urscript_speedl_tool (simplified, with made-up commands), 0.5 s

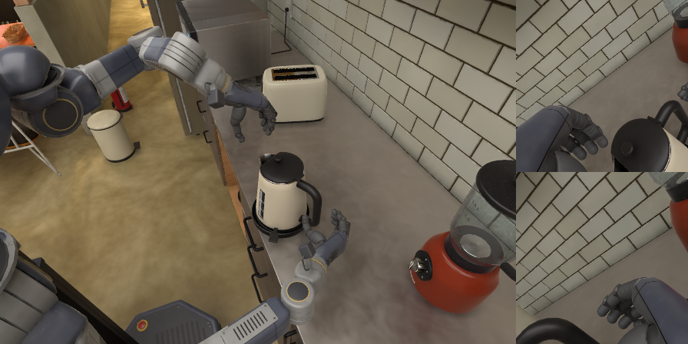R 131 624 446, -15 20 97, 99 1 15, 60, tips 14 9 124, 21 84 125, 4 84 125, -13 84 121, -27 88 109. L -29 432 555, 4 100 2, -93 4 -36, 49, tips 15 -15 124, 21 -79 125, 4 -79 125, -12 -80 122, -28 -82 109. Camera 769, -3 71 70, 100 5 0

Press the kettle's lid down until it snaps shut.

right: speedl(in_tool([0.030, 0.000, -0.123, 0.00, 0.00, 0.00]), a=5)
right: rq_move(96)
right: set_thumb([0.000, 0.000, 0.000])
right: set_index([0.000, 0.000, 0.000])
right: set_middle([0.000, 0.000, 0.000])
right: set_ring([0.000, 0.000, 0.000])
right: set_little([0.000, 0.000, 0.000])
left: speedl(in_tool([0.001, 0.031, -0.018, 0.00, 0.00, 0.00]), a=5)
left: rq_move(124)
left: set_thumb([0.000, 0.000, 0.000])
left: set_index([0.000, 0.000, 0.000])
left: set_middle([0.000, 0.000, 0.000])
left: set_ring([0.000, 0.000, 0.000])
left: set_little([0.000, 0.000, 0.000])
